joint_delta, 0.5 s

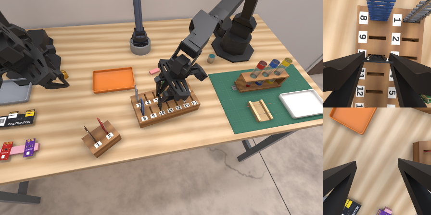R joints 26 -4 104 18 83 82, 325 -268 189, -16 27 -95, 85 53 0, 50. L joints 51 28 75 11 59 147, 377 22 105, 6 -35 -94, -98 -17 0, 29. Camera 699 -71 588, -50 15 -85, 20 98 6

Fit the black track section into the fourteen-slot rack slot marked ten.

L500500504500498500521
